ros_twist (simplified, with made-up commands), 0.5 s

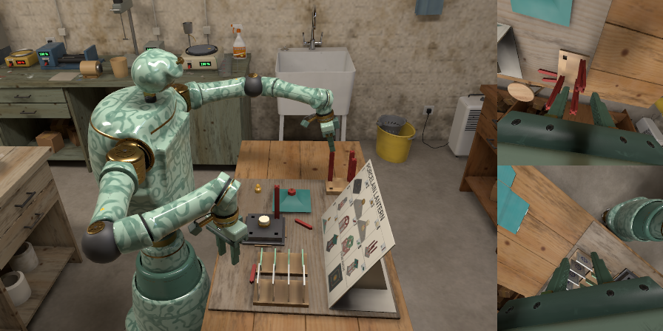R 374 -387 1064, 0 0 -100, -81 59 0, 40. L 655 307 1020, 25 2 -97, -7 100 0, 40. Base. Camera 581 -1159 1839, -15 83 -53, 99 15 -4

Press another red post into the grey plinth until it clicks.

right_twist: {linear: {x: 0.000, y: 0.000, z: 0.000}, angular: {x: 0.00, y: 0.00, z: 0.00}}
right_gripper: {position: 0.040}
left_twist: {linear: {x: 0.010, y: -0.001, z: -0.077}, angular: {x: 0.00, y: -0.01, z: -0.02}}
left_gripper: {position: 0.027}
cmd_vel: {linear: {x: 0.000, y: 0.000}, angular: {z: 0.000}}
